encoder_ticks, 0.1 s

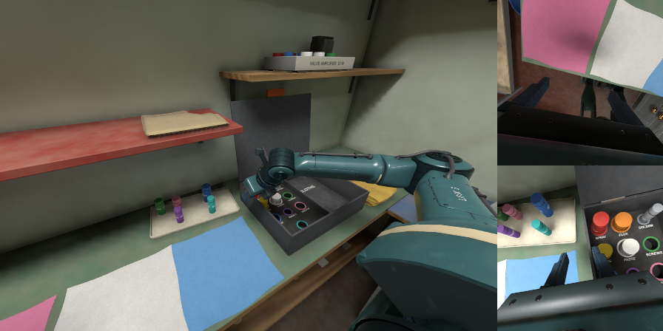R joints 77 74 -81 122 58 -66 -127, 488 -314 119, 57 0 -82, 0 -100 0, 45. L joints 110 70 -91 129 -73 100 -120, 330 269 210, 0 0 -100, 0 -100 0, 110. Torso joints 365. Base. Head -33 30. Camera 105 -49 496, 73 -47 -50, -55 -84 0
2927,2888,1122,3432,2706,1292,607,45,3302,2849,1015,3514,1216,3184,682,110,365,0,0,2048,1672,2389

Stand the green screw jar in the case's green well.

2947,2800,1099,3421,2674,1250,678,41,3303,2849,1016,3513,1217,3184,682,110,365,0,0,2048,1672,2391
